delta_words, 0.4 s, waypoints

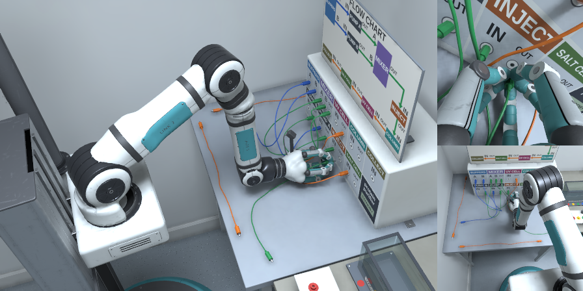R 221 1120 971, 95 20 23, 16 30 -94, 7, tips 0 -12 144, 12 -4 144, 6 9 143, -6 9 143, -11 -4 144. Camera 1170, -7 72 69, 99 10 0

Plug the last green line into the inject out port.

R right 9 away 2 tipaway 1 ccw 2 tipright 1 close 7t500511493i484505489m490486489r509487490l516506489
